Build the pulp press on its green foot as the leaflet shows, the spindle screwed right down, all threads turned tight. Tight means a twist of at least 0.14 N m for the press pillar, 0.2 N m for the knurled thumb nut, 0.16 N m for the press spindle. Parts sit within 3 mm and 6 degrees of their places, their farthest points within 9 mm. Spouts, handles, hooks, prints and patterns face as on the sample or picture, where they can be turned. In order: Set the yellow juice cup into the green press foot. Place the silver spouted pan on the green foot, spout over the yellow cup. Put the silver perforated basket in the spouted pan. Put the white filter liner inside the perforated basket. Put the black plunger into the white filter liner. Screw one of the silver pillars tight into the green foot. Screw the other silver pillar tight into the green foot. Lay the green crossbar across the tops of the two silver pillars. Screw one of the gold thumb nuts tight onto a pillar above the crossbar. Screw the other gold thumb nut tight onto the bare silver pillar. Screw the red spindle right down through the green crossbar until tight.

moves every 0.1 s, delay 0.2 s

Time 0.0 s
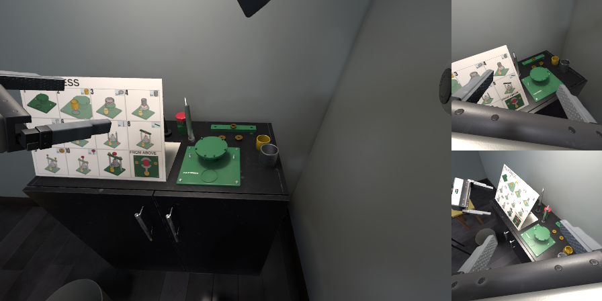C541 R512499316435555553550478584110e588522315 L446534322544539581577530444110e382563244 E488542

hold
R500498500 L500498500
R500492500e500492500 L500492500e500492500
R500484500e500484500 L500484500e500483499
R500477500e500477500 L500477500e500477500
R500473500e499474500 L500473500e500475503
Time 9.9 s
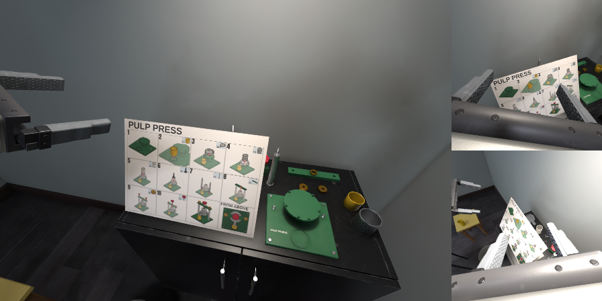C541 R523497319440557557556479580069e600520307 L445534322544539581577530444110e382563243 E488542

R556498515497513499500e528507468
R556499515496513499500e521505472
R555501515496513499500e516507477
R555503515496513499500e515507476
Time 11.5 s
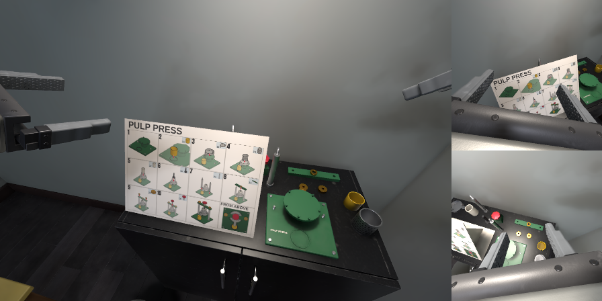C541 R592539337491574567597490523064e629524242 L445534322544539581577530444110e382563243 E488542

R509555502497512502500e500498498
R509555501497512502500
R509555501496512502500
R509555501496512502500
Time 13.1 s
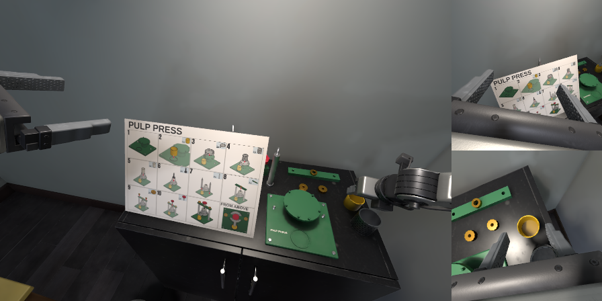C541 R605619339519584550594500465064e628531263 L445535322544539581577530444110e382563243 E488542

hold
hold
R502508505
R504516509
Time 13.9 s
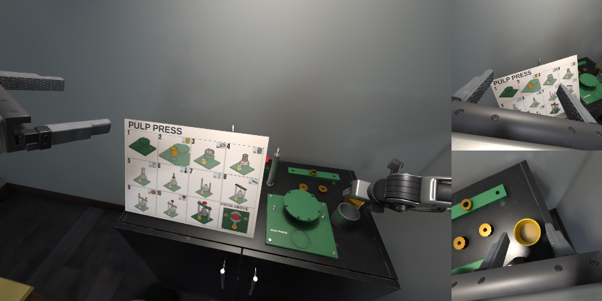C541 R607628343519585549593500463064e627535269 L445535322544539581577530444110e382563243 E488542

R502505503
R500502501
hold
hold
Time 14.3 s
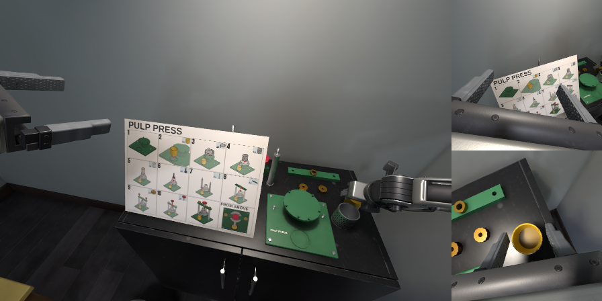C541 R608632345520585549593500463064e626537272 L445534322544539581577530444110e382563243 E488542

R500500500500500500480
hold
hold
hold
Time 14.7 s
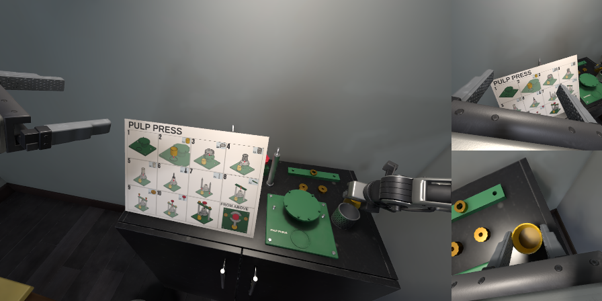C541 R608632345520585549593500463047e626537272 L445534322544539581577530444110e382563243 E488542

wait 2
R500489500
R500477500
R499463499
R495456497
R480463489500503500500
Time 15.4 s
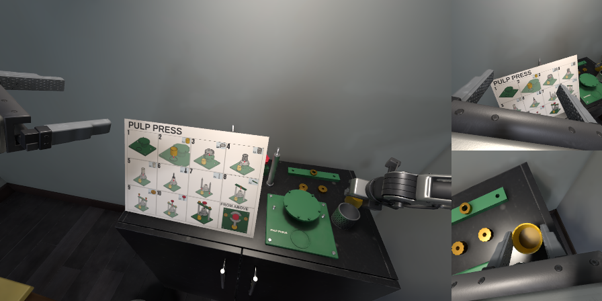C541 R608627345520585549593500463047e626535270 L445535322544539581577530444110e382563243 E488542

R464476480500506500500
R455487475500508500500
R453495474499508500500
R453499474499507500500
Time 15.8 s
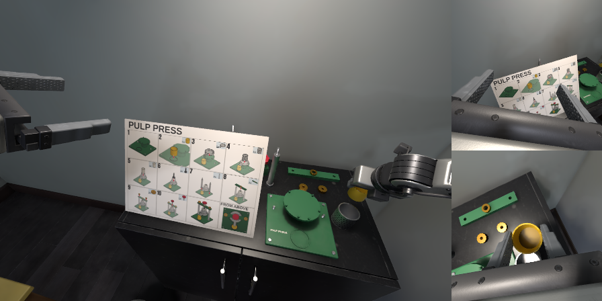C541 R600612340522585549591500459047e628531264 L445534322544539581577530444110e382563243 E488542

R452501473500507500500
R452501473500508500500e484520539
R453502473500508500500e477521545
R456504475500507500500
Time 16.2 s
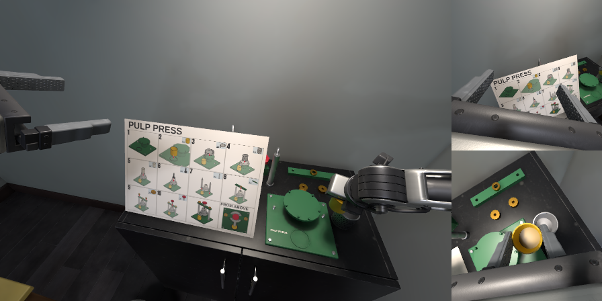C541 R580611328527585546586500450047e625537274 L445534322544539581577530444110e382563243 E488542

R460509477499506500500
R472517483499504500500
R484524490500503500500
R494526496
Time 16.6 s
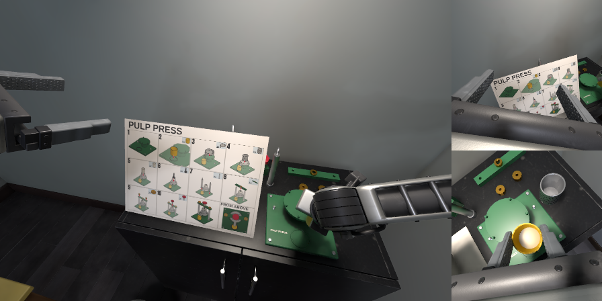C541 R561612318531585543581500441047e613547292 L445534322544539581577530444110e382563243 E488542

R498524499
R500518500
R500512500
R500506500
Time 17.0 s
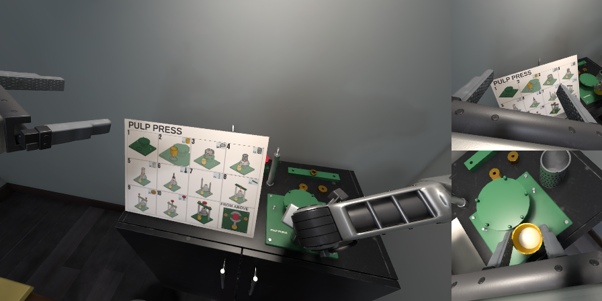C541 R556623315533585542579500439047e607555296 L445534322544539581577530444110e382563243 E488542

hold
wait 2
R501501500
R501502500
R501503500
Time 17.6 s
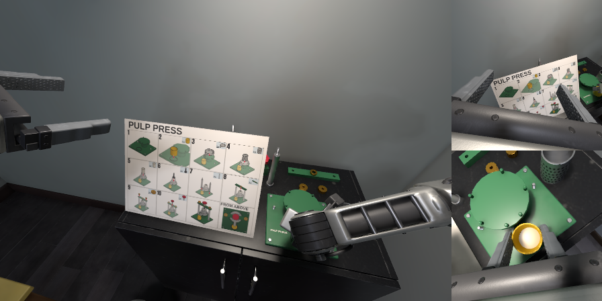C541 R556626315532585542579500439047e607556296 L445534322544539581577530444110e382563243 E488542

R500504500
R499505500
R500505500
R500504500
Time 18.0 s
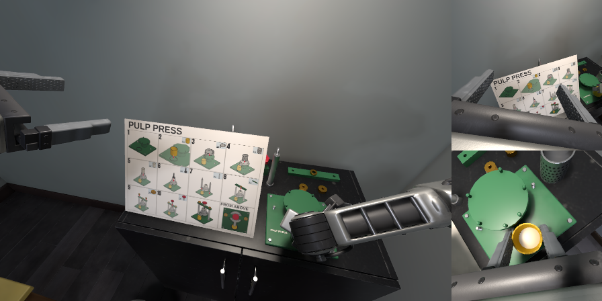C541 R557627315532585542579500439047e607557296 L445534322544539581577530444110e382563243 E488542

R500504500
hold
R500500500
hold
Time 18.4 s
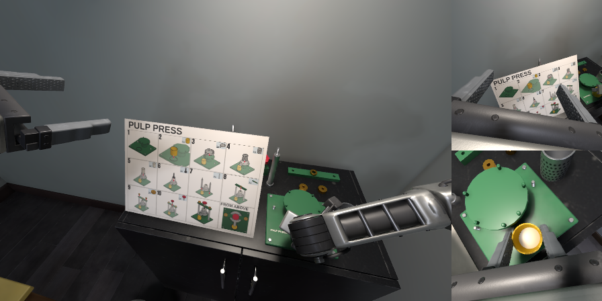C541 R557629315533585542579500439047e606558296 L445534322544539581577530444110e382563243 E488542

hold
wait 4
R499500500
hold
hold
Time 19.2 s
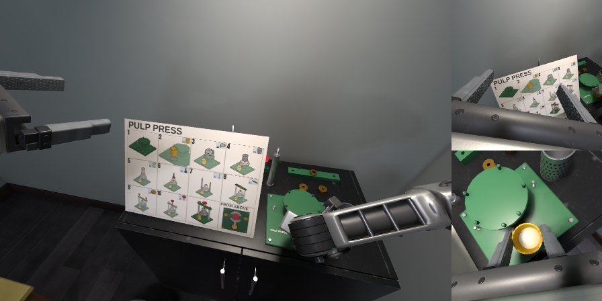C541 R557629315532585542579500439047e607557295 L445534322544539581577530444110e382563243 E488542

hold
R500500500500500500517
hold
hold
hold
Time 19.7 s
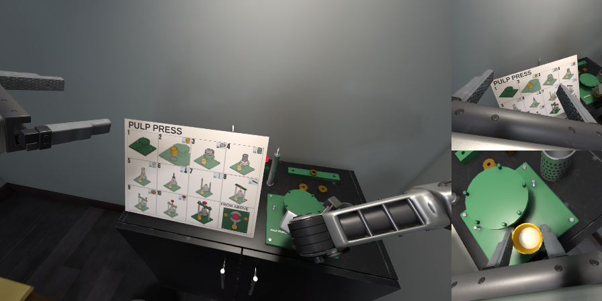C541 R556629315532585542579500439048e606558296 L445534322544539581577530444110e382563243 E488542

R498494499
R496483496
R496471501500497500500
R499461513500493500500
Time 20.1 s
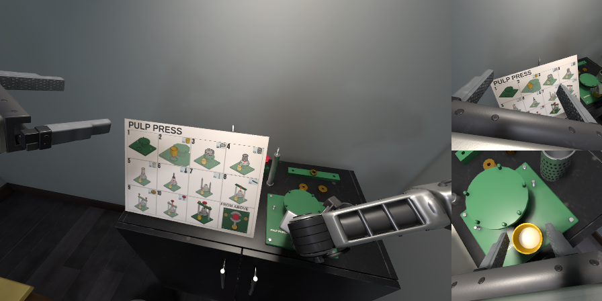C541 R556628315532585542579500439064e606557296 L445534322544539581577530444110e382563243 E488542

R503457524500490500500
R506458531500488500500
R507459535500487500500
R507460537500487500500
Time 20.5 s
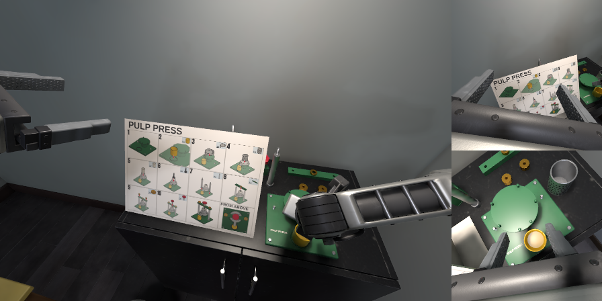C541 R555613319528585544584500446064e610550295 L445534322544539581577530444110e382563243 E488542

R508461537501488500500
R508461537501488500500
R508461537500487500540
R508461537500487500540
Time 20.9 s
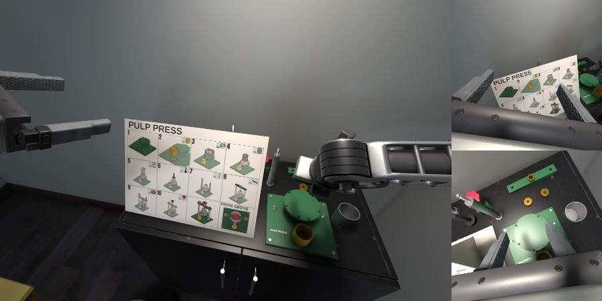C541 R558598333520585548592500461064e617539289 L445534322544539581577530444110e382563243 E488542

R507463535501488500532e502487498
R506465533501489499500
R506468529500490499500
R505473525500491500500
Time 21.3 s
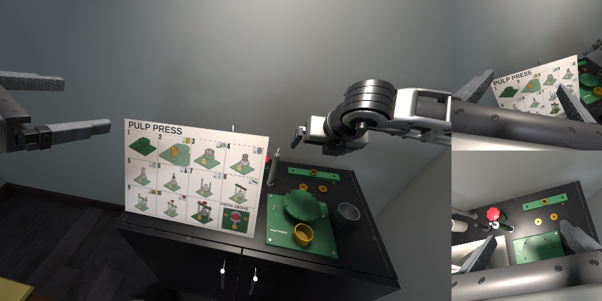C541 R562579350510585552598501480110e619533286 L445534322544539581577530444110e382563243 E488542

R505477522500492500500
R504481518501494500500
R502487512501496500500
hold
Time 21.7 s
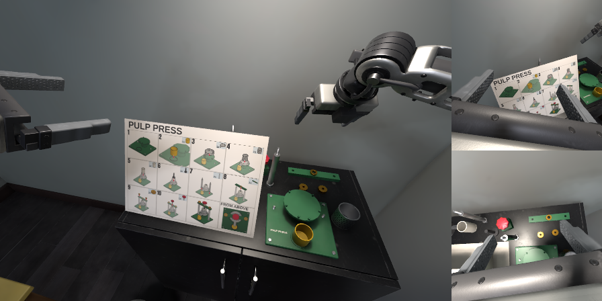C541 R564567362503585553600500494110e618531288 L445534322544539581577530444110e382563243 E488542

hold
R500500500
hold
B500500502
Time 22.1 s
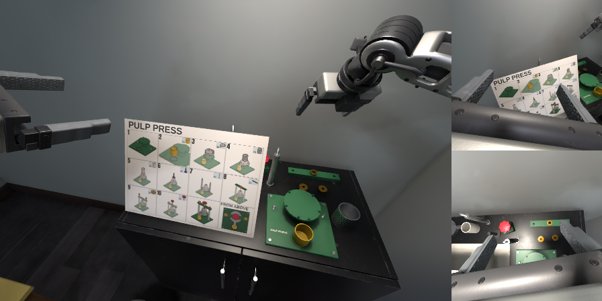C541 R565563365501584554600500497110e618530289 L445534322544539581577530444110e382563243 E488542

B500500509
B500500519
B500500530
R499500500 L499500500 B500500540
B500500549
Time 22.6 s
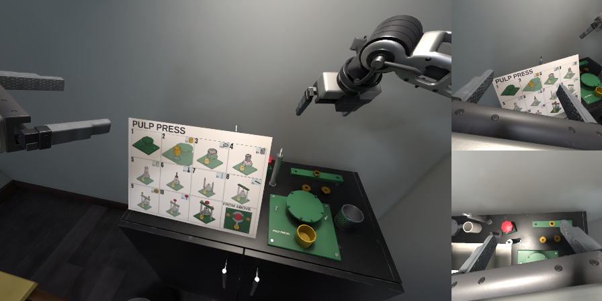C541 R565563365501584554600500497110e617530290 L445534322544539581577530444110e382563242 E488542

R499500500500499500500 L499500499 B500500557
B500500565
R499500500 B500500571
B500500575
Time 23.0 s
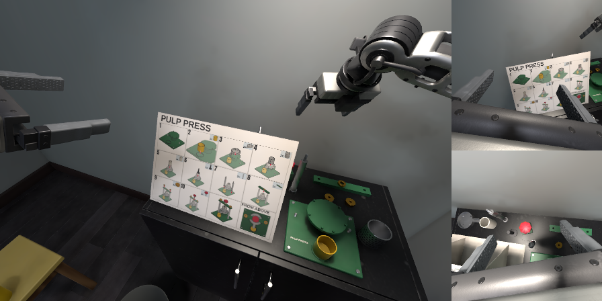C541 R564563365501584554600500498110e618530289 L445534322544539581577530444110e382563243 E488542

L499500500 B500500578
R500500500 B500500580
B500500581
B500500580
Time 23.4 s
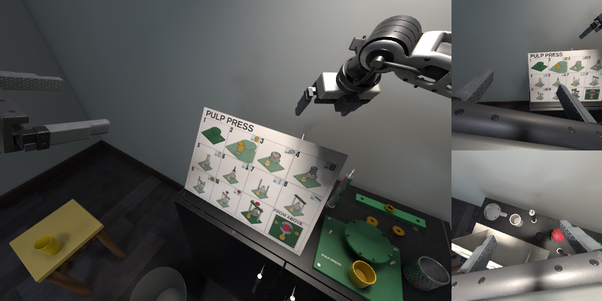C541 R564563365501585553600500498110e618530289 L445534322544539581577530444110e382563243 E488542

B500500578
B500500575
B500500570
B500500564
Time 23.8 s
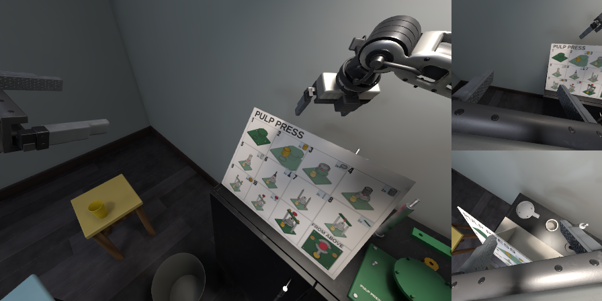C541 R564563365501585553600500498110e618530289 L445534322544539581577530444110e382563243 E488542

B500500557
R501500500 L501500500 B500500549
B500500540
L501500501 B500500531
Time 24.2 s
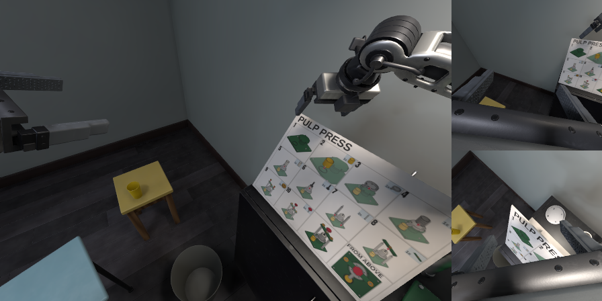C541 R564563365501585553600500498110e618530289 L445534322544539581577530444110e382563243 E488542

R501500500 B500500521
B500500510
R502500499 L501500500
hold
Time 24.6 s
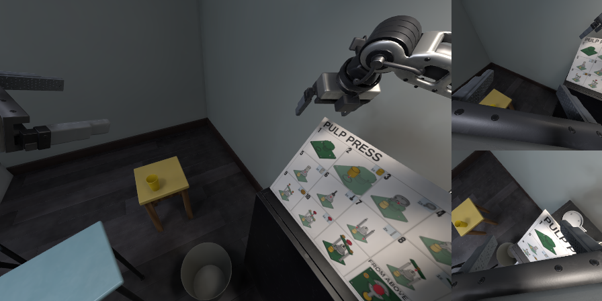C541 R564563365501584553600500498110e618530289 L445534322544539581577530444110e382563243 E488542

hold
R499500500
hold
hold
R512497501
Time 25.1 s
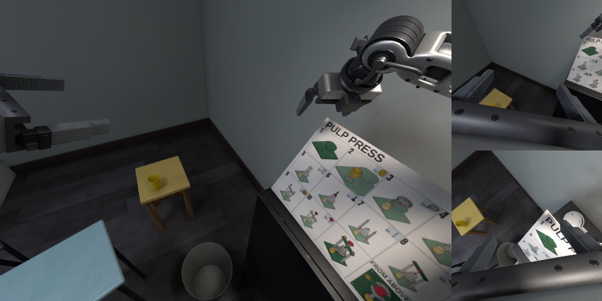C541 R565563365501584554600500498110e618530289 L445534322544539581577530444110e382563243 E488542

R525493502499499500500
R538492503498499500500
R546493504498499500500
R551495505498498500500
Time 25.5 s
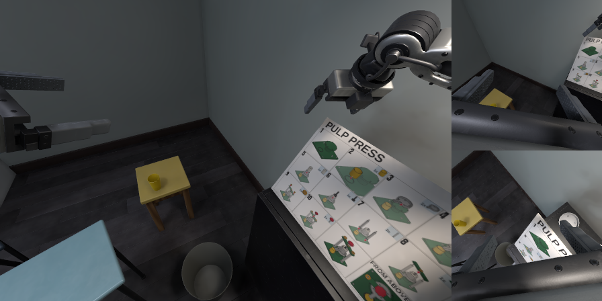C541 R570562365500585553600500499110e620530286 L445534322544539581577530444110e382563243 E488542

R552500504498498500500
R548512504498498500500
R543524504498499500500
R534537503498499500500
